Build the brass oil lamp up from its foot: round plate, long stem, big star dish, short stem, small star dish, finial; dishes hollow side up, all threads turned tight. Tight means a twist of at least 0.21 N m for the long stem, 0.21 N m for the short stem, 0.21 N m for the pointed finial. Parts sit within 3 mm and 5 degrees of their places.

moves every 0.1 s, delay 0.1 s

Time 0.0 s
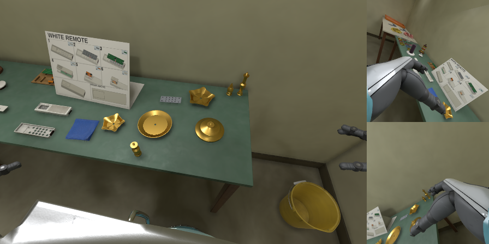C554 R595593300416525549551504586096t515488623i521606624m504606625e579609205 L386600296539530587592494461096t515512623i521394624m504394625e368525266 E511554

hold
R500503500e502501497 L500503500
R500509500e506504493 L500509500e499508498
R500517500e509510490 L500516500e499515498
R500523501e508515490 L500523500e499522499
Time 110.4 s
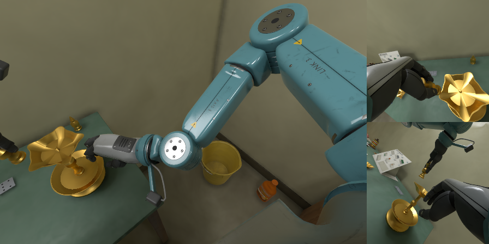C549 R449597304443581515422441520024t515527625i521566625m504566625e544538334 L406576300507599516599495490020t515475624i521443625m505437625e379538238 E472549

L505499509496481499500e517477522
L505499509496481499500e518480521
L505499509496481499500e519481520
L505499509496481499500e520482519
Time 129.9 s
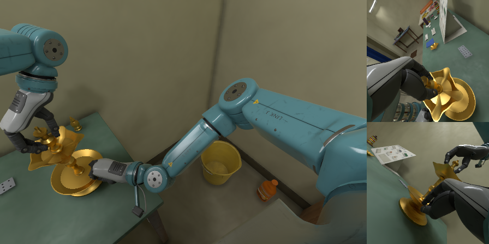C549 R432629308435574517428433519000t515537623i521550624m502551624e534571325 L414589313500600500547500588023t515477624i521439625m504439625e411524268 E472549

L500500501500549500500t502475493e487480487
L500500501500555500500t502474492i499516494m500508496
L500500501500555500500t503471491i498518493m500509496e482478480
L501500500500555500500t503468489i498520492m500510495
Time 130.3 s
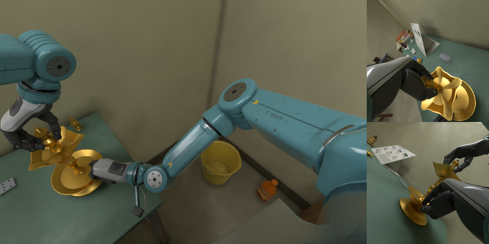C549 R432630308435574517428433519000t515537623i521550624m502551624e534571325 L413589313500600500589500545022t515477624i522440625m504440625e407518264 E472549

L501500500500555500500
L501500499500555499500t501469489e471489468
L501500499500555499500
L502500498500556500500
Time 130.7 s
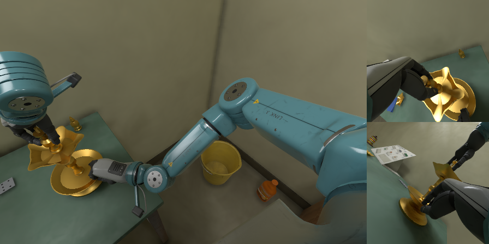C549 R432629308435574517428433519000t515537623i521550624m502551624e534570325 L414589314500600501594500467021t517476624i520439626m503440625e397511253 E472549

Rt502526488m503489493 L501500498500556500500e469504460
L501500498499555500500t499471490i499522491
L501500497499551500500e478507466
L500501497500544499500
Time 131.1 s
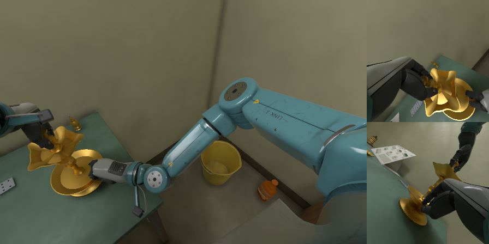C549 R432629308435574517428433519000t515537623i521550624m501551624e534570325 L415589314499600500540500408021t517475624i520438626m503439625e384512237 E472549

R500501501 L499501497500538499500i501524490e492501483
L499500498499534499500e494505490
L499500498499532500500e490521493
L498500498500532500500e487535495
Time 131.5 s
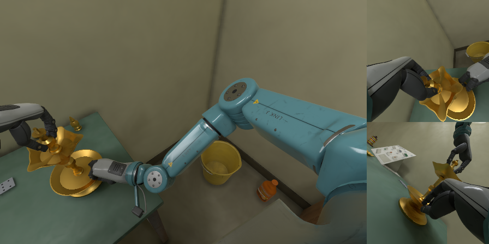C549 R432629308435574517428433519000t515537623i521550624m501551624e534571325 L415589313500600500482500402022t516475624i515437626m502439625e379514229 E472549

L498500498500533500500t498471490i505525490e489541498
L498500499499537500500e494545506
L498500499499543499500e501543516
L497500498499549499500
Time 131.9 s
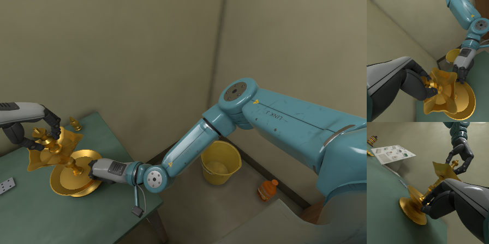C549 R432629308435574517428433519000t515537623i521550624m502551624e534571325 L415589313499600500436500423022t516475624i516438626m503439625e375531229 E472549

L497500498499553499500t497471490
L497500499499555500500
Rm504487493 L497500500499555500500e532503548
L498500500499555500500e538496549
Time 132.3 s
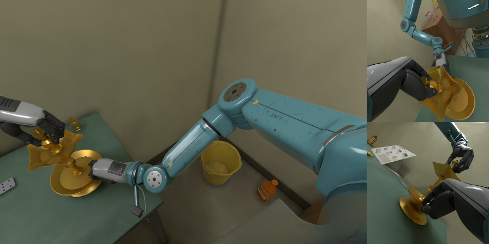C549 R432629308435574517428433519000t515537623i521550625m502551624e534571325 L415589312500600500401500488022t514475624i516438626m503439625e382541243 E472549

L498500501500556500500
L498500501500553500500
L499500501500548501500e538493532
L500500502500546501500t498478493i503520492m501509496e536481525
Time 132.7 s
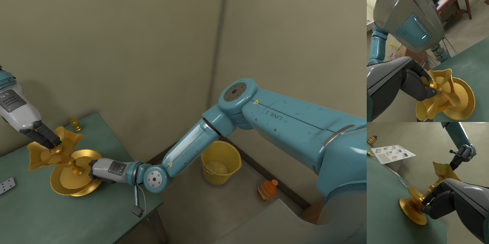C549 R432629308435574517428433519000t515537623i521550624m501551624e534571325 L414589312501600500422500563022t513475624i517438626m503439625e398540261 E472549

L500500502500550501500t499492498i501506498m501503499e534474520
L500500502500550501500t501500500i499499500m500499500e525478513
L500500502499532500500t501500500i499498500m500498500
L501500501499508500500t500501500i499498500m500498500
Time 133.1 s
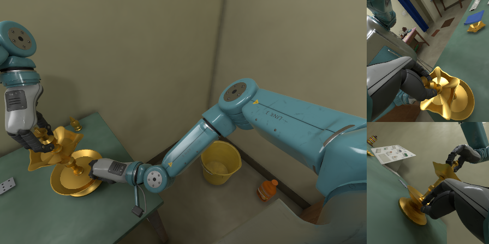C549 R432629308435574517428433518000t515537623i521550624m501551624e534571325 L414589312500600500482500598024t514477624i517437626m503438625e410531269 E472549

L501500500500479500500t499502500i499498500m500498500
L501500500500457500500t499504500i499493500m500493500e487504493
L500500500500447500500t500505500i501490499m500491500
L501500500500445500500t501502500i503493500m501493500
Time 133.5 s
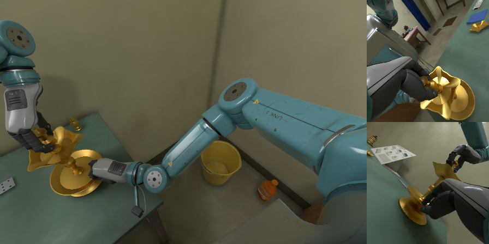C549 R432629308435574517428433518000t515537623i521550624m501551624e534571325 L414589312500600500462500592031t514479624i516433626m503434625e409532268 E472549

Rt501526488m504486492 L501500500500444500500t501499500i504497500e458496468
L501499500500444499500i503500500
L501499500500444499500t501498500i502501500e457497455
Rm503487493 L501500500501445499500
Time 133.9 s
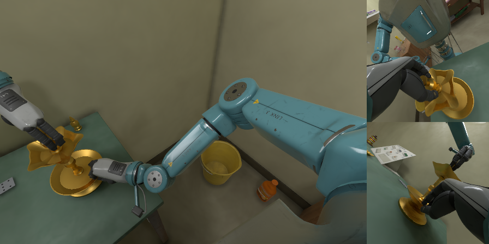C549 R432629308435574517428433519000t515537623i521550625m502551624e534571325 L414589312499600499406499535039t514481624i520427625m504427625e393530256 E472549

L501499501501445500500
L501499501501445500500
Rm504486491 L501500501501449499500e485479465
L501500501501453499500
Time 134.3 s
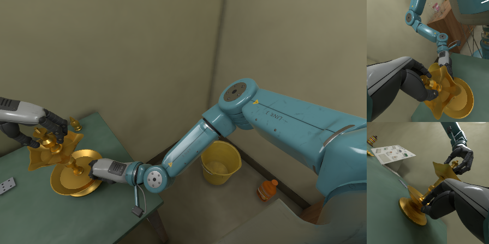C549 R432629308435574517428433518000t514537623i521550624m501551625e534571325 L415589313499600499410499456037t515480624i521427626m504427625e379527237 E472549

L501499501500461499500
Rm502488493 L501499501500470499500e509468495
L500500501500477500500
Rm501490494 L500500501500479500500
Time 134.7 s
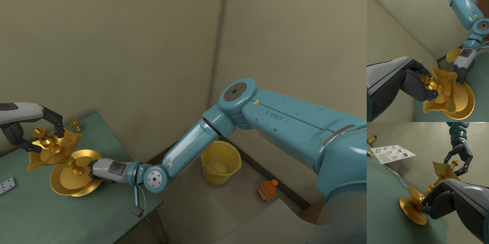C549 R432629308435574517428433519000t515537623i521550625m504551624e534571326 L415589313500600500449500414037t515480624i521427626m504427625e380514230 E472549

L500500500500479500500e524464509
L500500499500479500500e519474507
L500500500500478500500e509489504
L500500501500476500500e499503502
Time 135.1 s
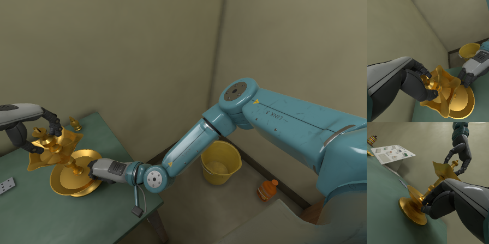C549 R432629308435574517428433519000t515537623i521550625m504551624e534571325 L415589313500600500477500403037t515480624i521427626m504427625e388501233 E472549

L500500502500476500500e493511501
L499500502500476500500e492514502
L499500501500469500500e492520507
L499500501500457500500e495527517
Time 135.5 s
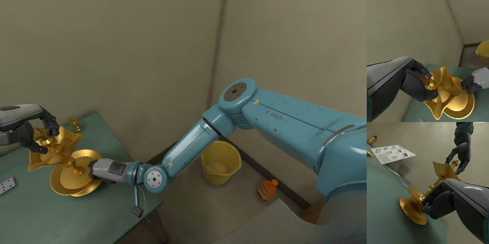C549 R432629308435574517428433519000t515537623i521550625m504551624e534571325 L415589313500600500511500401037t515480624i521427626m504427625e386504234 E472549

L499500501501448500500
L499500501500444500500
L499499501500444500500
L499500500500444500500e531503537
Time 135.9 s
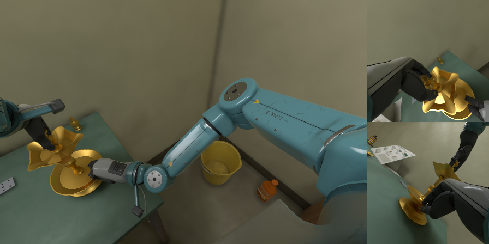C549 R432629308435574517428433519000t515537623i521550625m504551624e534571325 L414589314501600500573500432037t515480624i521427626m504427625e389511245 E472549

L499501499499444501500
L500500499499445501500
L500501499500445500500t500495500i500505500m500505500e526515527
L499500499500445500500
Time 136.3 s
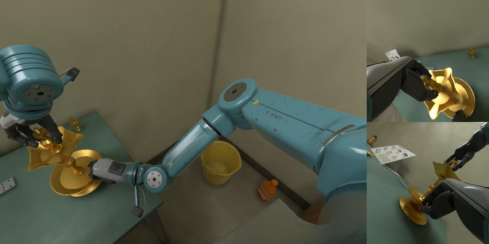C549 R432629308435574517428433519000t515537623i521550625m504551624e534571325 L414589313500600500600500508037t515480624i521427626m504427625e401515259 E472549

L499500499499445500500t500495500i500506500m500505500
L499500499500445500500t500501500i500506500m500505500e517519517
Rt503526488m501490495 L499500499500457501500t500501500i500506500m500505500
L499500500500479501500i500506500m500505500
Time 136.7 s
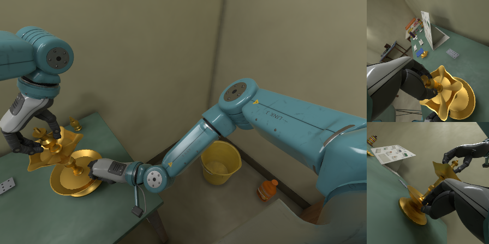C549 R432629308435574517428433519000t515537623i521550625m504551624e534571325 L414589313500600500562500578028t515477625i521434626m504433625e410522267 E472549

Li500501500m500505500
Lm500506500
Rm502489494 Lt501493499i500506498m500502499
Lt502482496i499513496m501504497
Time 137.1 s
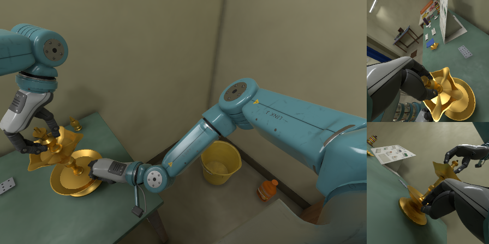C549 R432629308435574517428433519000t515537623i521550625m503551624e534571326 L414589313500600500547500588026t514478625i521437626m504439626e411524269 E472549

L500501501500504500500t503474493i499517494m501507496
Rm499493496 L500500501500523500500t502478494i499515495
L500500501500543500500e491480490
L500500501500553500500t502478493i499516494
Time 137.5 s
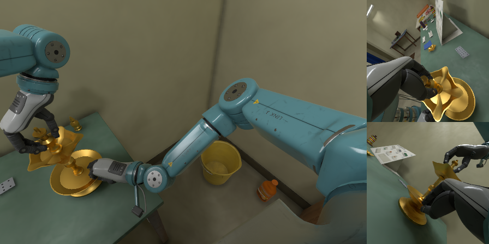C549 R432629308435574517428433519000t515537623i521550625m506550624e534571325 L414589313500600500559500581022t515475624i521438625m504439625e410523268 E472549

Rm501491495 L500500501500555500500t502475492i499518493m500508496
L501500501500555500500t503472491i499520492m500509496e479481478
L501500501500555500500t503471490i499521492
Rm499493497 L501500501500555499500m501509496e474487471
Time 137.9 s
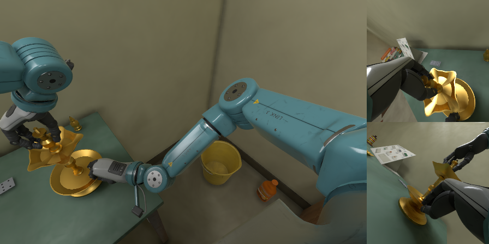C549 R432629308435574517428433519000t515537623i521550625m506551624e534571325 L414589313499600500599501514022t515475624i521438625m503439625e403514260 E472549

L502500500499555499500t502471490
L502500499499555500500
Rt503526488m500491495 L502500499500555500500e468503461
L502500499500555499500
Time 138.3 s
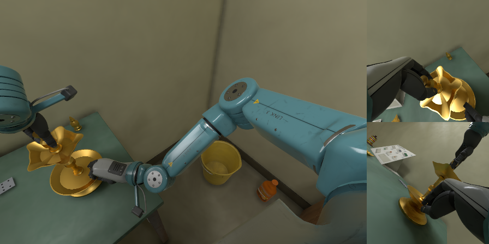C549 R432629308435574517428433519000t515537623i521550625m504551624e534570325 L414589314500600500578500438022t515475624i520437626m504439625e391511246 E472549

L502500498500554499500e476506463
L501501498500547500500
L501501498499539500500
Rm501490494 L500500498499535499500
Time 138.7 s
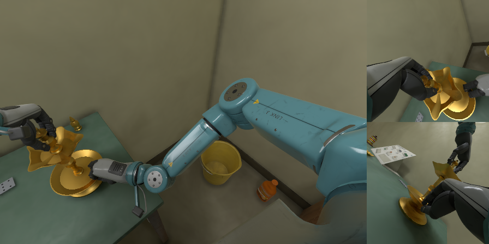C549 R432629308435574517428433519000t515537623i521550625m503551624e534571325 L415589313499600501513501401022t515474624i520437626m504438625e381513232 E472549

L500500499499533499500e491514491
L500500499499532500500e489529496
Rm503487493e499500500 L500500499499532500500e489538498
L499500499499535499500e492543503
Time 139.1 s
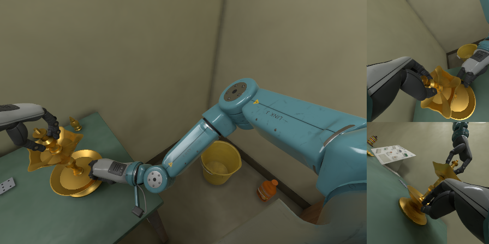C549 R432629308435574517428433519000t515537623i521550625m501552624e534571325 L415589313499600500463500407022t515474624i520437626m504438625e377520228 E472549

Rm502489494 L499500499499541499500e498545512
Rm498495497 L499500498500547500500
Rt503527487i498485492m497496498 L499500498500551500500
Rm498494497 L499500499499554500500t501472491i500523491m501511496
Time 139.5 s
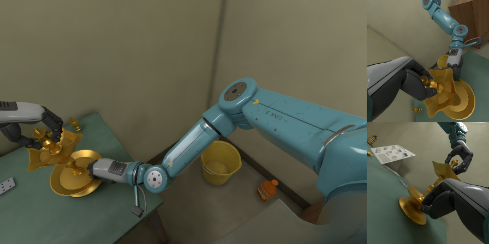C549 R432629308435574517428433519000t516537623i521550625m507550624e534571325 L415589313500600500418500443022t515474624i520437626m504438625e376537233 E472549

Ri498484492m500492496 L499500499499556500500
Rt503526488i496483491m500491495 L499501499500556501500e535499548
L498501499501556501500
Ri499485492 L498501500500555501500e543494541
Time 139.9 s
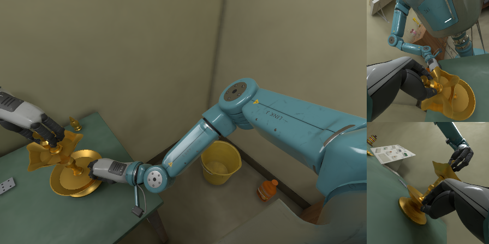C549 R432629308435574517428433519000t516538623i521550625m505551624e534571325 L415589312501600500402501520022t514475624i520438626m504438625e388540251 E472549

Rm501489494 L498501500500551501500
L498501500500548501500t502474492i500519493m501509496e536487526
L498501501500550501500t501488497i500509497m500504498e535477520
Ri500487494m504487492 L498500501500552502500t501500500i499499500m500499500e528476514
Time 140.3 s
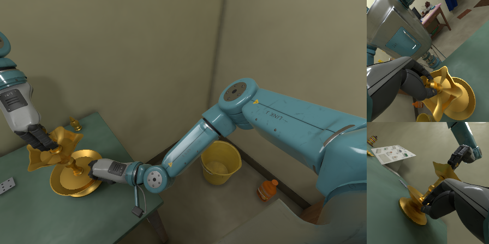C549 R432629308435574517428433519000t515537623i520550624m501551624e534571325 L414589312501600500443501582022t513475624i521439626m504439625e404537266 E472549

L498500501500538501500t500501500i499498500m500499500
L499500501500517500500t500501500i499498500m500498500
Ri499485493m503487493 L499501500500489500500t499502500i500499500m500498500
L501501500500465500500t499503500i500497500m500497500e491504495
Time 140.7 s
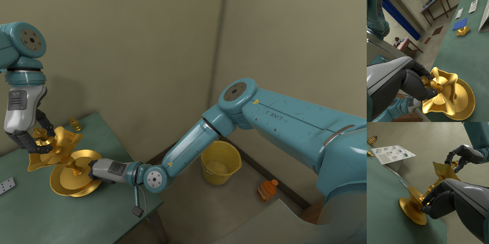C549 R432629308435574517428433518000t515537623i521550624m502551624e534571326 L414589312500600500492500600026t514477625i521435626m504436626e411531270 E472549

Ri499486493m501490494 L501501500500452500500t500506499i500491499m500491499
Rt503527487i502489495m497495498 L500499500500449500500t501503500m500492500
Rt504527487i499486493m498493496 L501500500500448500500t501500500i500495500e464495473
Ri495483491m500492496 L501500500500448500500t501498500
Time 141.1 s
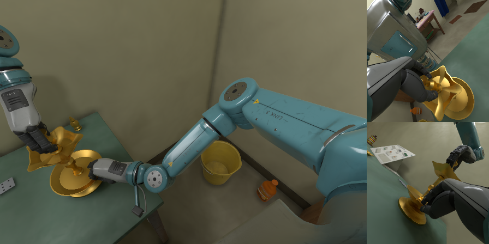C549 R432629308435574517428433519000t517537623i524550624m505551624e534570325 L414589312499600500436500577038t514482624i520428625m504429625e404533266 E472549

L501499500500448499500t501498500i501500500
L501499500501449499500
Ri499485493m501491495 L501500500501449500500
Ri499486493 L501500501501448500500
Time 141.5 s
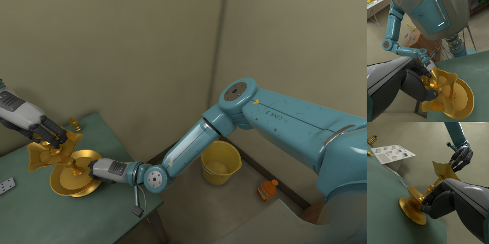C549 R432629308435574517428433519000t516537623i520550624m504551624e534571326 L415589312499600499401500512038t515480624i521427625m504427626e388530251 E472549

Rt503526487i500487494 L500500501501448499500e479482459
L500499501501449499500
L501500501501452500500e499464476
Ri503489496 L502500501501455500500
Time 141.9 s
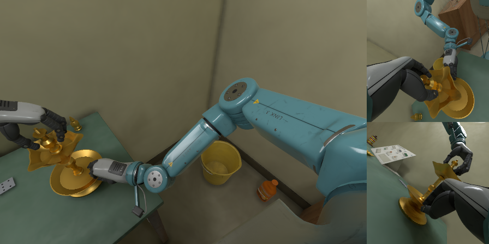C549 R432629308435574517428433519000t515538623i517550624m505551624e534571326 L415589313500600499420499440038t515480624i521427625m504427626e379522234 E472549

L501500501500460499500
Rt503526488i502488495 L500499501500469499500e525458506
Ri499485493 L499499500500476500500e516477504
L500500500500479499500e507491502
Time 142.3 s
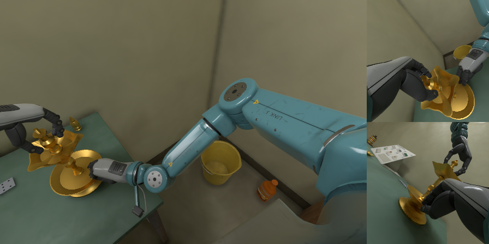C549 R432629308435574517428433519000t516538623i521550625m506551624e534571325 L415589313500600500465500406038t515480624i521427625m504427626e387503233 E472549

Ri497483491m499492496 L500500501500480499500e502498501
Ri494482490 L500500501500478500500e495508500
L500501501500467500500e488521502
Ri498485493m501491495 L498500502501456500500t500497500i500502500m500504500e487531509
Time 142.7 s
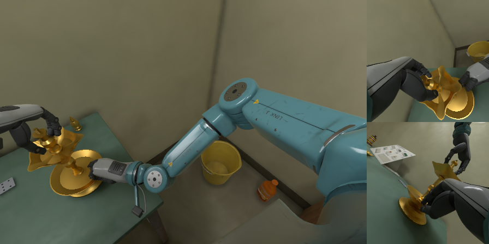C549 R432629308435574517428433519000t516537623i521550625m504551624e534571325 L415589313500600499495499400038t515480624i521427625m504427626e388502233 E472549

Ri500487494 L498499502501450500500t500495500i500505500m500506500e496529520
L498499501500448500500m500506500
Ri496483491m499493496 L498500501500448500500t500496500i500505500m500506500
Ri492481489 L499500500500452501500t500501500i500505500m500506500e527499535
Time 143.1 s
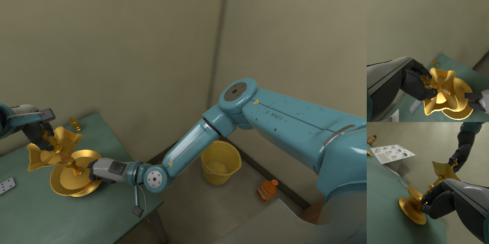C549 R432629309435574517428433519000t517537623i527549625m506550624e534571325 L415589313501600500560500420029t515476624i521431625m504432626e386512241 E472549

L499501500499469501500i500505500m500506500
Ri497484491m500491495 L500500500i500505500m500501499
Rt502526487i498485492 L500501499500498500500i500505500
Lt501493499i499503499m501504499
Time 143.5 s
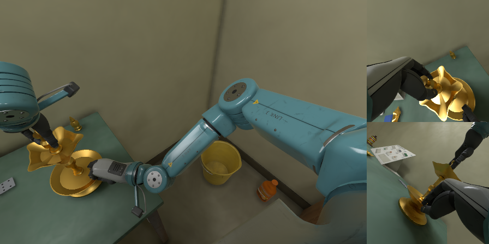C549 R432629308435574517428433519000t515537623i521550624m504550624e534571325 L414589314500600500590500456026t514477624i521436626m504437626e394512250 E472549

Lt502482496i499510496m501508498
L501500500499504500500t503472491i499517493m501511496
L501500500499523500500e489497485
L501500500500543500500t502478493i499515495
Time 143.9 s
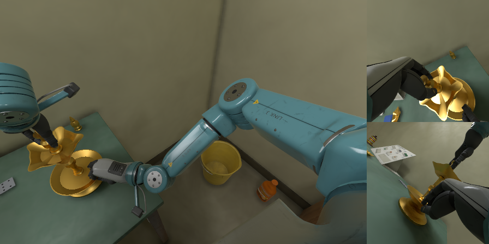C549 R432629308435574517428433519000t515537623i522550624m504550624e534571325 L414589313500600500589500454022t515474624i521437625m504438626e393512250 E472549

L501500500500554500500t502481495i499513496m500509497e471505462
L501500500500555500500t502478493i499515495m500510496
L501500499500549499500t502475492i499517494m500511496e481504468
L501501499500543499500t502472490i498519493m501512495
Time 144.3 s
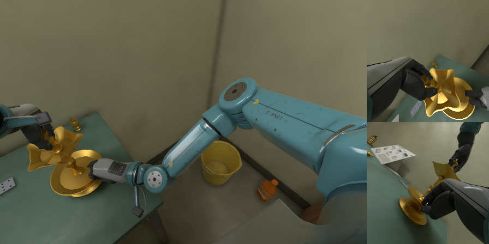C549 R432629308435574517428433519000t515537623i522550624m504550624e534571325 L415589313500600500537500407022t516474624i522437625m504438626e383513236 E472549

L501501499500540500500
L501500499500537500500e492512491
Rt502526488i497484492 L500500500500534500500e489525493
Re500500500 L500500500500533500500e488537496
